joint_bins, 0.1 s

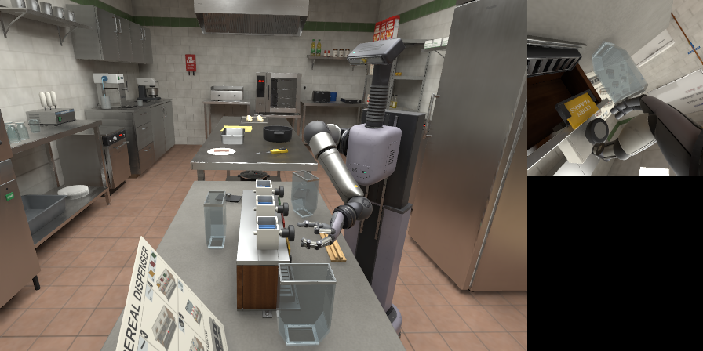R joints 109 -15 49 80 -148 -80 30, 602 111 176, 75 -67 1, 66 73 -17, 55, tips 12 5 105, 20 73 106, 6 73 105, -8 34 55. Torso joints 734. Base. Camera 1146 510 563, -66 -67 -33, -72 70 2

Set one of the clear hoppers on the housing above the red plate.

132 129 137 123 142 128 120 194 128 125 128 128 132 128 128 132 128 128 128 128 128 128 128 128
